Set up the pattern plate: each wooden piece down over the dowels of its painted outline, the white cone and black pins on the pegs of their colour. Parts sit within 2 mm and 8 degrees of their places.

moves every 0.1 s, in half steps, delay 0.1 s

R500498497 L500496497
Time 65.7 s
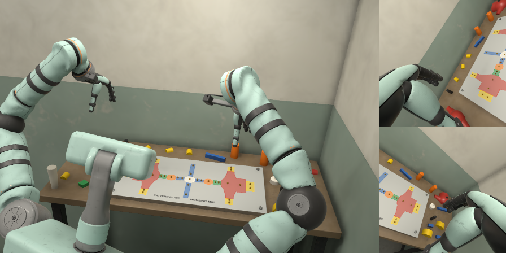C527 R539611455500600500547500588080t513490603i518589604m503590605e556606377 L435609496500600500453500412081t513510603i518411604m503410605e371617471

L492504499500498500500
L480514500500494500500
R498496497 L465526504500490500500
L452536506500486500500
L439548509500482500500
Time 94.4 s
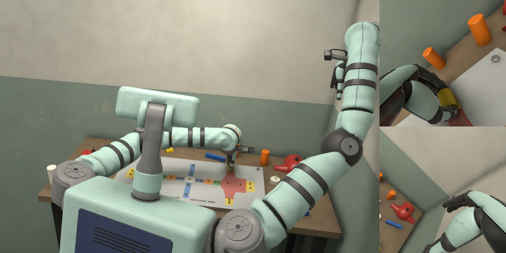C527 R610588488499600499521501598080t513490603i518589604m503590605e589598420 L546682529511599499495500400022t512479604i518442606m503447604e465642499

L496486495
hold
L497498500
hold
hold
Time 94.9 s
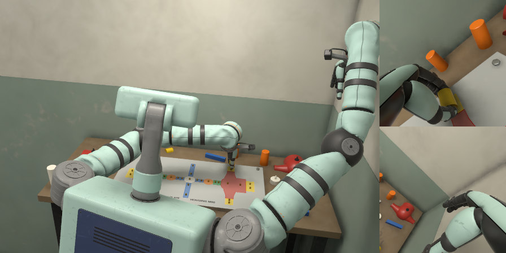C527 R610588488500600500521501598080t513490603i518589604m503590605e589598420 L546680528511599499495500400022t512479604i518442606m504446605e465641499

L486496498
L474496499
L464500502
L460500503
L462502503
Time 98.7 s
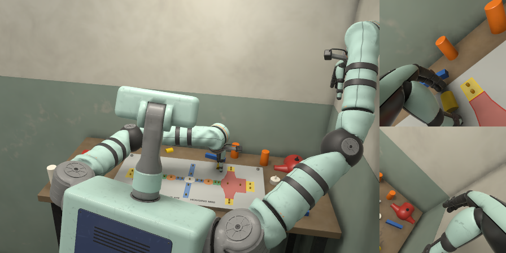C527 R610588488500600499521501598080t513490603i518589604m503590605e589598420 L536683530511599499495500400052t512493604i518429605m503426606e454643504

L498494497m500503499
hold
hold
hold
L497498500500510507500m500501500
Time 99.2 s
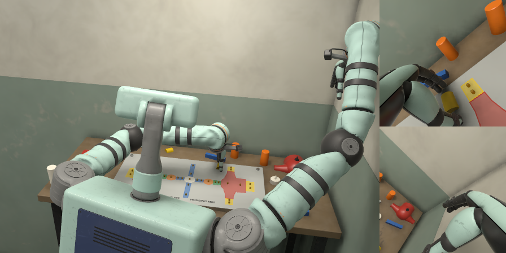C527 R610588488500600500521501598080t513490603i518589604m503590605e590598420 L536682530511599499495500400051t512493604i518429605m503429605e454643504

L497500502501518514500
L497500502501516514500
L497500500503512510500
L497500500
L496500498
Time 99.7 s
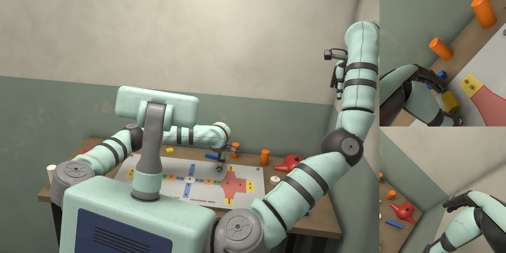C527 R610588488500600500521501598080t513490603i518589604m503590605e590598420 L535683530500600500483500402050t512493604i518429605m503429606e455643503

L496498498500500500500
hold
L499498498
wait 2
Lt500497500i500503500m500503500
Lt500495500i500505500m500505500
Lt500495500i500505500
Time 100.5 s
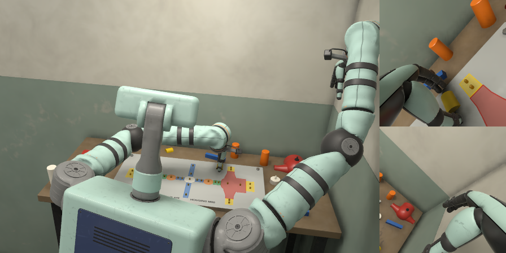C527 R610588488500600499521501598080t513490603i518589604m503590605e590598420 L536683530500600500483500402046t512490604i518432605m503431605e456643503

L496498498t500495500i500505500m500505500
Lt500496500i500505500m500505500
Lt500496500i500505500m500505500
Lt500496500i500505500m500505500
Lt500496500i500505500m500505500
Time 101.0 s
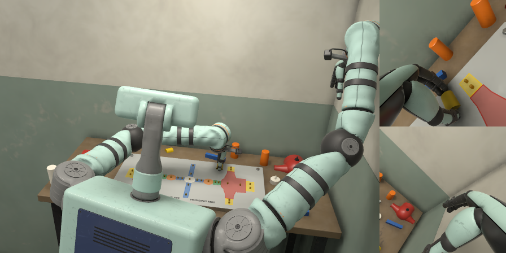C527 R610588488500600500521501598080t513490603i518589604m503590605e590598420 L535683530500600500483500402033t513484604i517440605m503438605e455643503

Lt500496500i500505500m500505500
Lt500496500i500505500m500505500
Lt500501500i500499500m500505500
Lt500497499i500502499m500501499
Lt501491498i500505498m500501499
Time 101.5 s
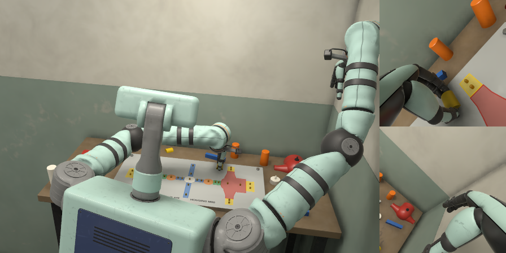C527 R610588488500600500521501598080t513490603i518589604m503590605e590598420 L535683530500600500483500402028t513483605i518442605m503443605e455643503

Lt501485497i500509498m500502499
Lt501485497m500504499
hold
Li499509498
hold
hold
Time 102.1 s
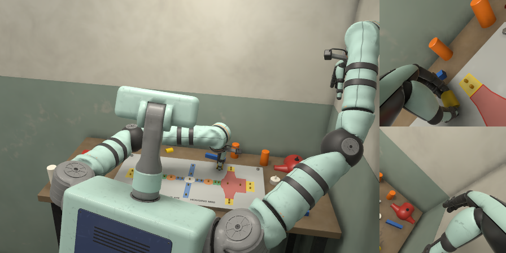C527 R610588488500600500521501598080t513490603i518589604m503590605e590598420 L535683530500600500483500402025t513481604i517443605m503443605e455643503

L496490498
L499484498
L510476497500498500500
L522470493500496500500
L536470491500494500500
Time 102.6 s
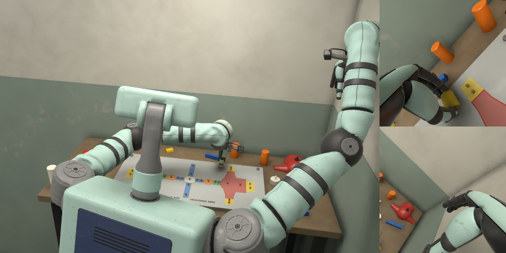C527 R610588488500600499521501598080t513490603i518589604m503590605e590598420 L538679530500600499484500401025t513481604i517443605m503443605e459640502

L544474489500494500500
L534486492502496499500
L516496495
L503498498
hold
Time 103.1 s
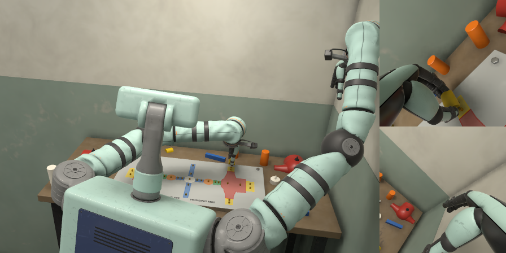C527 R610588488500600499521501598080t513490603i518589604m503590605e589598420 L546676528500600500487500401025t513481604i517443605m503443605e468638497

hold
hold
hold
hold
hold
hold
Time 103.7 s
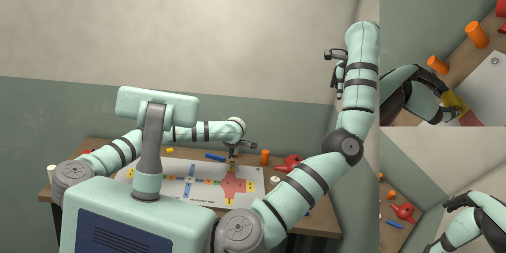C527 R610588488500600500521501598080t513490603i518589604m503590605e590598420 L546676528500600500487500401025t513481604i517443605m503443605e468638497

L496496498
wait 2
L496506498
L495518496502500499500
L496520495
L498516497
L497512500
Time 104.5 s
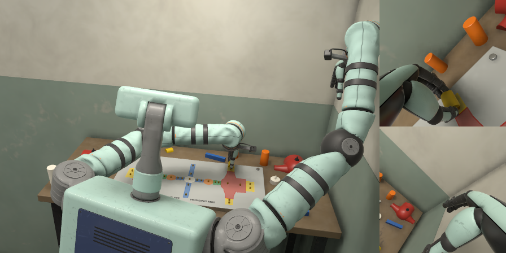C527 R610588488500600499521501598080t513490603i518589604m503590605e590598420 L546681528501600501487501401025t513481604i517443605m503443605e467641497

L497508500
L496506498
L496504498
L496502498
hold
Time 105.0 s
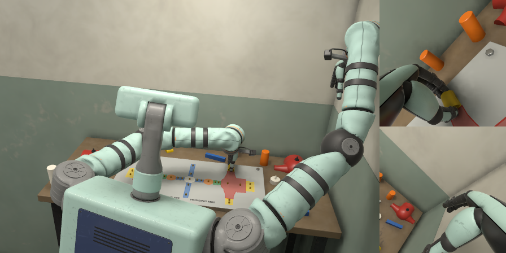C527 R610588488500600500521501598080t513490603i518589604m503590605e590598420 L546683528501600501487501401025t513481604i517443605m503443605e467642497

hold
R491510502500504500500t500502501i500498501m500497500 L496496498t500490498i500507498m500503499
R488526507500510500500t500508501i500492501m500492500 L496494498t500497500i500502500m500501500
R484542512500514500500t500511501i500489501m500488500 Lt500501500i500499500m500499500
R479556516500518500500t500507500i500495500m500495500 L496494498t500501500i500499500m500499500
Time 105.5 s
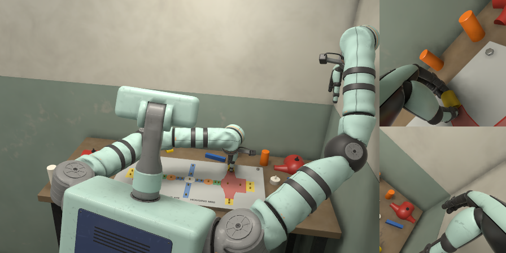C527 R608594490500600499528501596072t513497605i518581606m503582605e594603418 L546683528501600500487501401027t513482605i517442606m503442605e467642497

R476570521500522500500t500505500i500496500m500495500 L496490498t500501500i500498500m500498500
R474580525500526500500t500506501i500496501 L496484498t500502500i500498500m500497500
R472584526500528500500t500501500i500498500m500498500 L492474496t500506500i500493500m500494500
R472584526501528502500t500505500i500498500m500499500 L485462494500504500500t500508500i500491500m500491500
R472584526501526502500t500510500i500495500m500497500 L476452488500510500500t500505500
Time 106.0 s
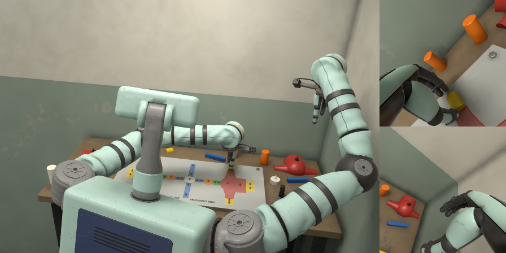C527 R602617497500600500551500586061t513503605i518576606m504578605e600612415 L545678528501600501486501401040t512488605i517435606m503435606e465639498

R472586526500526500500t500498500i500501500m500499500 L466442485500512500500
R472586526500528500500 L457434483498514501500
R471584527501528502500m500501500 L453428481498516501500e453462518
R471584527500526500500 L454424479498518501500
R474586525500526500500 L454426479498516501500
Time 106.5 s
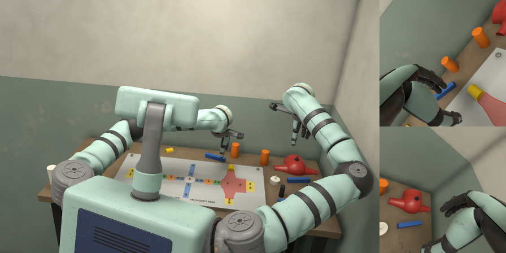C527 R595642505500600500572500570062t513502605i518577606m504577605e600619420 L534660523501600501472501404046t512490605i517432606m503431605e453630504

R472586526500528500500 L460438483498514501500
R472584526500528500500 L468450487498512501500
R473584528500528500500 L477462490498508501500
R474582525500526500500 L484474492
R477572520502522499500 L491486494498502501500
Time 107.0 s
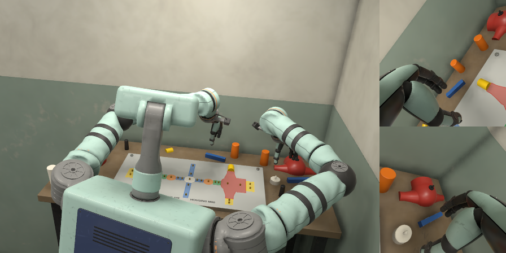C527 R588667513500600499588501548063t513501605i518577606m504577605e595627431 L526648520500600500463500407046t512490605i517432606m503431605e445623505

R484556515502518499500
R489538508500512500500
R494524502500506500500
R496510498
hold
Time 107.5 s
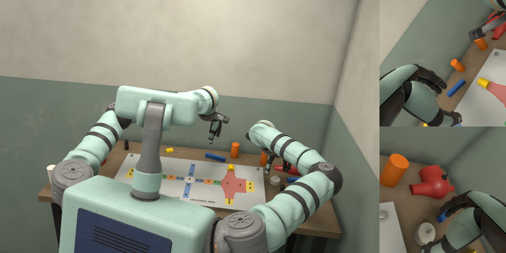C527 R585678515500600500592500539063t513501605i518577606m504577605e593631436 L526648520500600500462499407046t512490605i517432606m503431605e445623505

hold
L497498500
hold
hold
R497494500
hold
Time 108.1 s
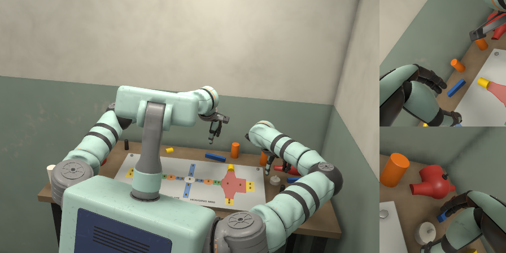C527 R585678515500600500592500539063t513501605i518577606m504577605e593631436 L526648520500600500462499407046t512490605i517432606m503431605e445623505

hold
hold
R500510497t500504500i500497500m500495500
R499524496
R499528496502502499500i500497500m500495500
R499526496t500504500i500497500m500495500
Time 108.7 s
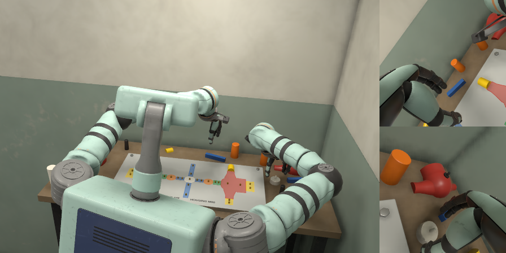C527 R585682515500600500592500539057t513504605i518575606m504573605e593634436 L526648520500600500462499407046t512490605i517432606m503431605e445623505

R498522497i500497500m500495500
R499516498t500504500i500497500m500495500
R499510498t500504500i500497500m500495500
R498504497i500496500m500495500
Rt500504500m500495500
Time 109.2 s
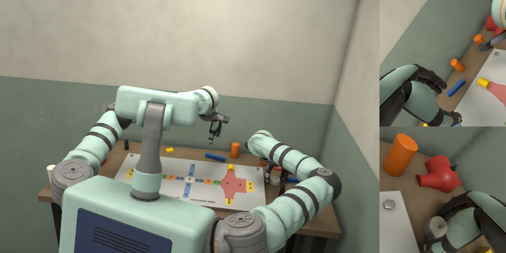C527 R586687515500600500592500538046t513509605i518570606m504565605e593636436 L526648520500600500462499407046t512490605i517432606m503431605e445623505

Rt500504500i500496500m500495500
Rt500504500i500495500m500495500
Rt500504500i500495500m500495500
Rt500504500i500494500m500495500
Rt499500500i500494500m500500499
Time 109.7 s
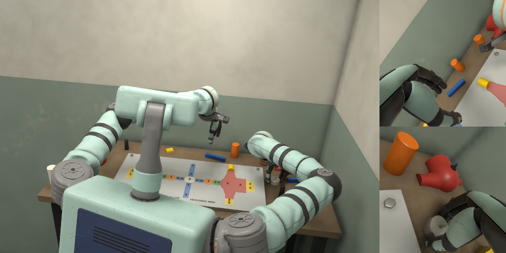C527 R586687515500600500592499538035t513514605i518564606m504559606e593636436 L526648520500600500462499407046t512490605i517432606m503431605e445623505

Ri500493500
Ri500493500
Rt500503499i500498499 L497498500t500502500i500498500m500498500
R497488500t501509499i500496499m500498500 L489504508502504499500t500505500i500495500m500495500
R497480500t502515498i500494498m500496500 L477510520500510497500
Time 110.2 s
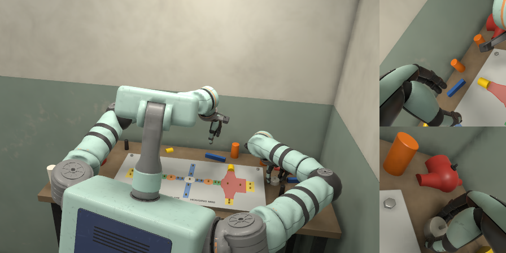C527 R586687515500600500592500538033t512513605i518558606m504559605e593636436 L526648520500600500462500408048t512491605i517431606m503430605e444624505

R493466498500496500500t502516497i500490497m500496499 L464518532499516496500
R482456496500492500500m500496499 L453528543496520495500
R459452496500486500500t501515497i499489497m500495498 L444534555495524494500
R434456495500480500500 L437540563497528492500
R411470492500476500500 L432542566497530492500
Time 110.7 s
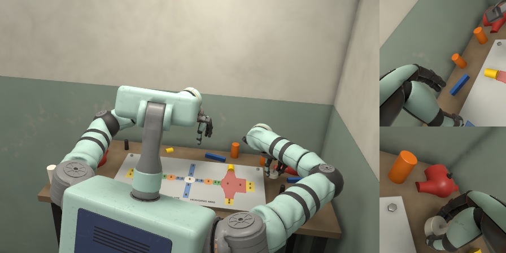C527 R579678514500600501589499546029t513516604i518558605m503558605e592631436 L515656532504600497445500416055t512494605i517427606m503426605e426639509

R396484491498474501500 L432542566495530494500
R390492491498474501500 L434544568495530494500
R392496489500476500500 L435544567494532495500
R393496491500474500500 L435542567495532496500
R391498492498474501500t501513498i500490498m500496499 L437540566496530495500
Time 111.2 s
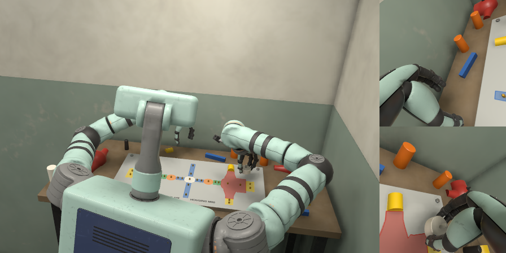C527 R550675512501600501575499566029t513516605i518558605m503558605e585628444 L496669552509599489423500437055t512494605i517427606m503426605e413651507

R393496491500474503500t501511498i500491498 L448534554496524495500
R392496489501474502500 L459528541496520498500
R392496489501474502500 L471518527497514500500
R397498490498476501500t501513498 L482508516500508500500
R413496491498478501500t501514497i499490497e450512530 L492502506
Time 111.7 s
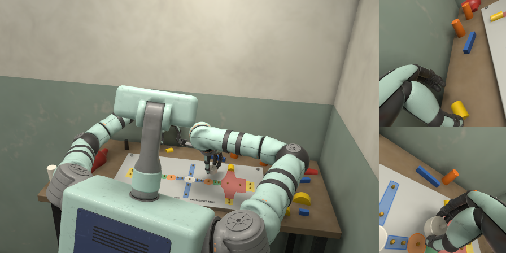C527 R520675510500600501556499583030t513515605i518557606m503557605e570626454 L484678564510598483412500453055t512494605i517427606m503426605e415654507

R431498492501482502500t501516497m501495499e463518523
R455502494501488502500
R478506494501494502500
R492502496t501513498i500491498m500496499
Rt501511498i500493498m500497499
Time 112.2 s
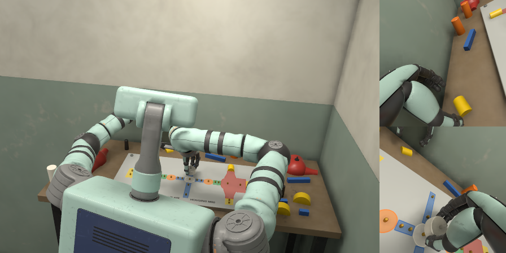C527 R506676509500600501546499589029t513515605i518557605m504557605e564628458 L483678565509598484412500453055t512494605i517427606m503426605e415655507

R500498497
hold
hold
hold
R505496496 L504496495
L505496494
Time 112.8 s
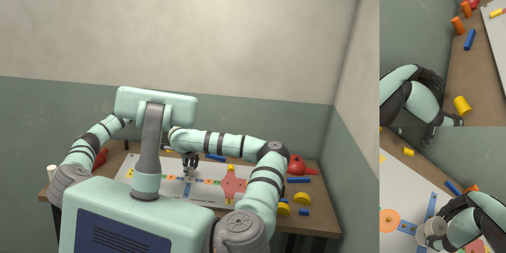C527 R506676509500600501546499589030t513515605i518557605m504558605e564629457 L483678565509598484412500453055t512494605i517427606m503426605e415655507

R502498496
hold
L500496497
hold
R500502497498500497500
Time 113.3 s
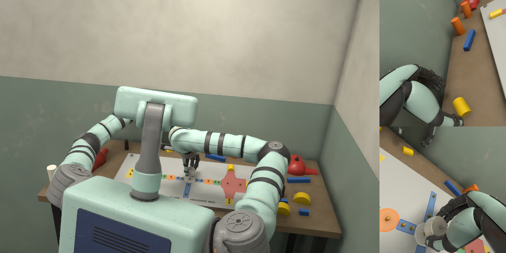C527 R506676509500600501546499589030t513515605i518557605m504558605e564629457 L484678565509598484412500453055t512494605i517427606m503426605e415655507

R499512496496500491500
R498518497496500488500
R500518497
R500514497500500497500
R502510496
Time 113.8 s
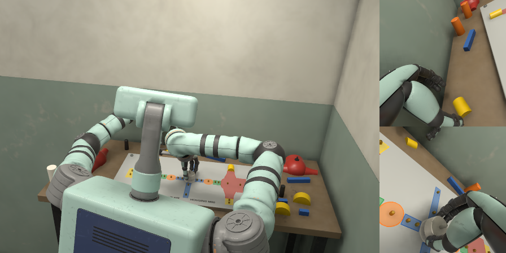C527 R506681509507600498546499589030t513515605i518557605m504558605e561630459 L484678565509598484412500453055t512494605i517427606m503426605e415655507

R502508496
R500506497
R500504497
hold
Rt502511498m500496498
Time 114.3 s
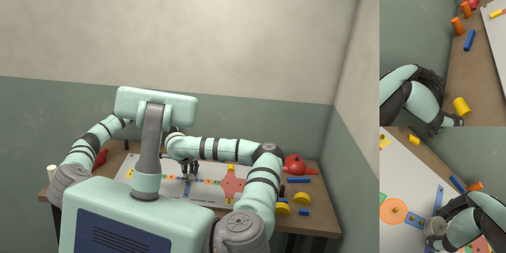C527 R506683509507600498546499589030t513515604i518558605m504558605e561631459 L484678565509598484412500453055t512494605i517427606m503426605e415655507

hold
hold
Rt501506499i499496499m500498499 L502510496500502500500t500495500i500504500m500505500
Rt500501500i500499500m500500501 L502522493
Rt499499500i500501500m500501500 L503526490t500495500m500505500
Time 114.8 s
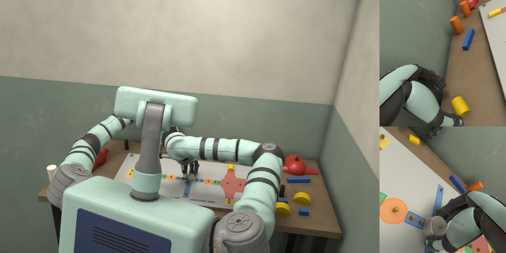C527 R506683509507600498546499589031t513514604i518558605m503558605e561631459 L484681565509598483411500454049t512491605i517430606m503430606e415656507

R500496497t499499500i500502500m500502500 L504524492t500496500i500504500m500505500
R500490497t500498500i500502500m500503500 L504518492t500496500i500504500m500505500
R500484497t500498500i500503500m500503500 L502514493t500496500i500505500m500506500
R500470497t500493500i500510500m500510500 L501508494t500496500i500505500m500506500
R502460496t500493500i500512500m500511500 L499502496t500496500i500506500m500506500
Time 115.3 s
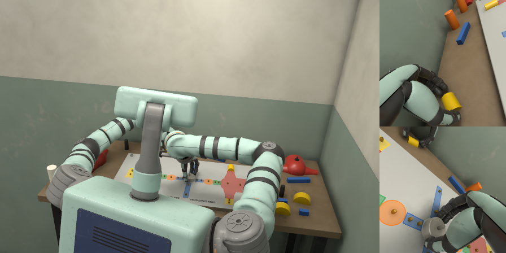C527 R506680509507600498546499589040t513510605i518563605m503563605e561629459 L485687564509598483411500454037t513486605i517436606m503437605e415660506

R502464496t500496500i500509500m500509500 L499500496t500496500i500506500m500506500
R500472497 L500500497498500501500t500496500i500506500m500506500
R499484498 Lt500495500i501506500m500505500
Lt500500499i501507500m500503500
Lt500496499i500503499m500501499
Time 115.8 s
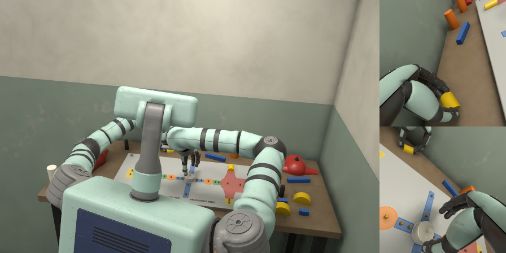C527 R506675509507600498546499589053t513506605i518572605m503572605e561625458 L485687563509598483411500454027t513483605i518443606m503443606e415659506

R500496497 Lt501490498i499505498m500503499
Lt502484497i499507498m500504499
Li500508498
R504496499t500498500i500503500m500503500 Lt501485497i500509498m500505499
R516496505t500496500i500505500m500505500 L500490497t501486497i500510497
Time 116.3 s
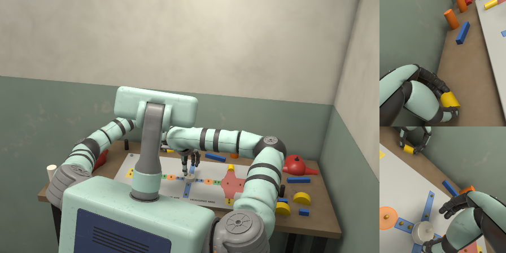C527 R506674509507600498546499589054t513506605i518573605m503572605e561625458 L485687563509598483411500454025t513481604i518443606m503443605e415659506

R530496513t500496500 L502480496500500500500
R549494521 L505464494500498500500t501488498i499508498
R566490528500500503500e542530486 L509454486500494500500t501490498i499507498m501504499
R582490536 L521452464500486500500
R594490542501500502500 L535454441500478500500t501489498
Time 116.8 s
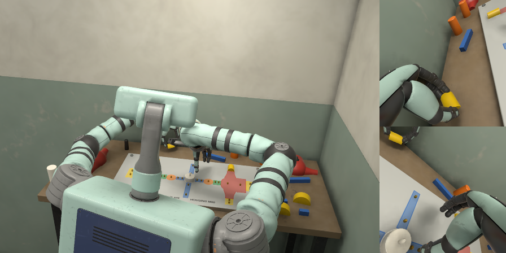C527 R521673517505600497546500589062t513502605i518577605m503576605e571630454 L487678560510598484414500449026t513482605i517444605m504443605e413656506

R597490542502500503500 L546466425500474500500t501487497i500508498
R597490545 L554478412500474500500t501486497
R597490545503500500500 L559486405499474498500t501485496i500509497m500505498e508500501
R597490545504500502500 L558490408499472498500
R597490545 L558490408499472498500
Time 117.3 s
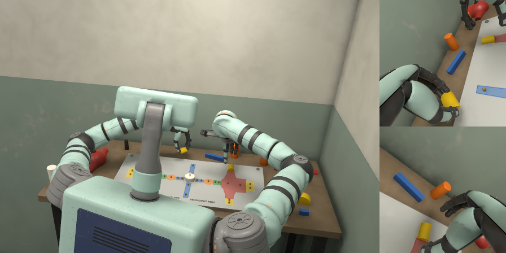C527 R548671530503600498546500589062t513502605i518577605m503576605e580635449 L502673537514598487430500428025t513481604i518444605m504443605e412653507

R597490545501500502500 L557490407497472500500t501486497i499509498
R597488545502500503500 L557490407497472500500
R593488543 L557490407500474500500
R579492535 L559488405500472500500
R561496527503500500500 L557488407497472500500
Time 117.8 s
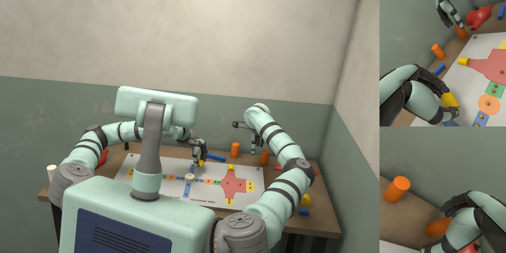C527 R574669543500600498546501589062t513502605i518577605m503577605e579637450 L519671511517598491452500412025t513481604i517444605m504444605e428645509

R540500520 L557490407497472500500
R523504510 L557490407499472498500
L556490408500472500500e605452470
R499498498 L554494409500474500500
L545508423499476498500
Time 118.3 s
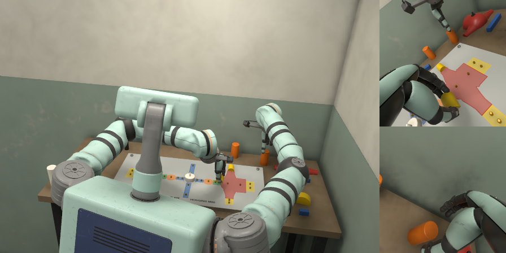C527 R581671546500600499546501589062t513502605i518577605m503577605e577638451 L535670486518598496476500403025t513481604i517444605m504444605e457630502

L532520446499480498500
L515522471499488498500
L503520488
L498512497t501488497i500508498m500504499
L496502498500500500500t501490498i500506498m500503499
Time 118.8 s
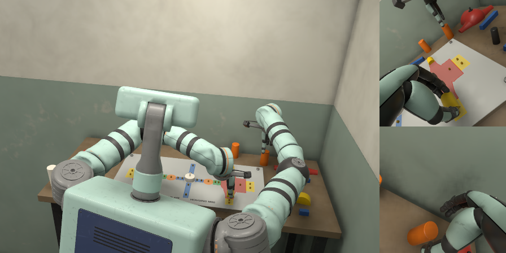C527 R581671546500600499546501589062t513502605i518577605m503577605e577638452 L540676479519598497486500401025t513481604i517444605m504444605e466629497

hold
hold
hold
hold
R495496496 L497498502
R493496498 L495498504
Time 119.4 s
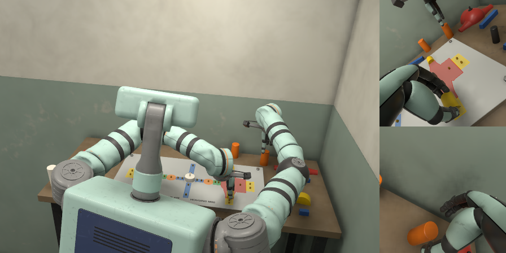C527 R581671546500600499546501589062t513502605i518577605m503577605e577638451 L540676479519598497486500401026t513482604i518443605m504443605e466629497

hold
L496496498
hold
hold
R496496498 L499508496501500502500
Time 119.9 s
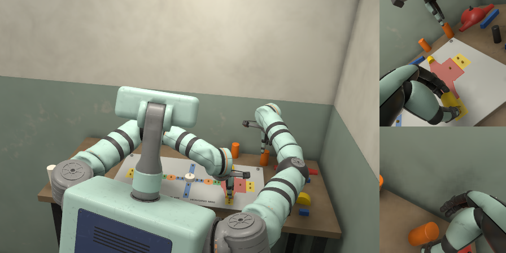C527 R580671546500600499546501589062t513502605i518577605m503577605e576638452 L539676479519598497487500401026t513482604i518443605m504443605e465628497

L499518496502502503500
L500518497
L499514498e500526503
L496512498
R496496495 L498510497
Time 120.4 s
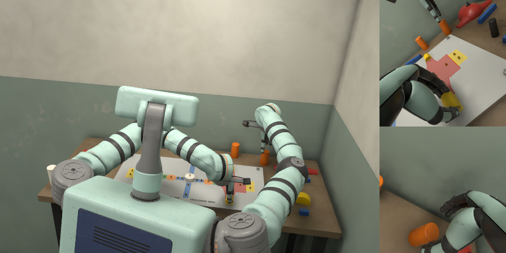C527 R580670546500600499546500589062t513502605i518577605m503577605e576637452 L539681479518598498486501401026t513482604i518443605m504443605e466632497

L499508498
L499506498
Lt500488497i500508498m500504499
Lt500487497i500509498m500505499
L496498498t500488497
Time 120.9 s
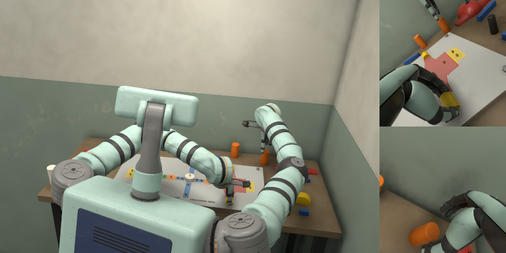C527 R580671546500600499546501589062t513502605i518577605m503577605e576637452 L540683479518598498486501401025t513481604i518443605m504443605e467634497

Lt500491499i500507499m500504499
Lt500491498
hold
R498506497t500505500i500496500m500495500 Lt500495499i499504499m500502499
R499522496503500500500 Lt500499500i500500499m500500501
